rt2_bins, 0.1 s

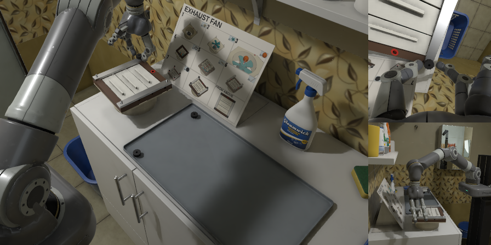R 706 360 128, 0 7 -100, -5 100 7, 32, tips 0 -29 176, 30 123 158, 0 26 178, -30 122 159. Camera 26 -464 809, 53 47 -71, 65 -76 -2

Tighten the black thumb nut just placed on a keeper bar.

0 128 128 128 125 129 128 203 128 130 128 128 128 128 128 127 128 128 128 128
